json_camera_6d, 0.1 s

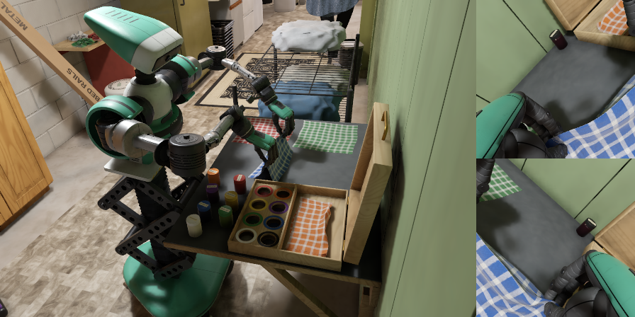R 105 4 1334, 12 81 57, 98 -2 -18, 0, tips 16 41 123, 21 56 125, 4 56 125, -13 51 122, -28 54 109. L 182 -99 1478, 10 86 50, -81 -22 55, 0, tips 16 -41 123, 22 -56 125, 4 -55 125, -13 -51 122, -28 -52 109. Base. Camera 837, -8 -83 -55
{"right": {"position": [0.105, 0.004, 1.334], "rotation": [0.139, -0.586, 0.798, 0.983, -0.019, -0.184], "gripper": 0.000, "thumb": [0.016, 0.041, 0.123], "index": [0.021, 0.056, 0.125], "middle": [0.004, 0.056, 0.125], "ring": [-0.013, 0.051, 0.122], "little": [-0.028, 0.054, 0.109]}, "left": {"position": [0.182, -0.099, 1.478], "rotation": [-0.584, 0.455, -0.672, -0.805, -0.221, 0.550], "gripper": 0.000, "thumb": [0.016, -0.041, 0.123], "index": [0.022, -0.056, 0.125], "middle": [0.004, -0.055, 0.125], "ring": [-0.013, -0.051, 0.122], "little": [-0.028, -0.052, 0.109]}, "base": [0.000, 0.000, 0.000]}

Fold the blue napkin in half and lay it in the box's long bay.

{"right": {"position": [0.105, -0.012, 1.320], "rotation": [0.138, -0.584, 0.800, 0.981, -0.033, -0.194], "gripper": 0.000, "thumb": [0.016, 0.046, 0.121], "index": [0.021, 0.052, 0.124], "middle": [0.004, 0.054, 0.124], "ring": [-0.013, 0.051, 0.122], "little": [-0.028, 0.054, 0.109]}, "left": {"position": [0.182, -0.116, 1.466], "rotation": [-0.578, 0.455, -0.678, -0.808, -0.200, 0.554], "gripper": 0.000, "thumb": [0.016, -0.047, 0.121], "index": [0.021, -0.050, 0.123], "middle": [0.005, -0.053, 0.124], "ring": [-0.013, -0.050, 0.122], "little": [-0.028, -0.053, 0.109]}, "base": [0.000, 0.000, 0.000]}
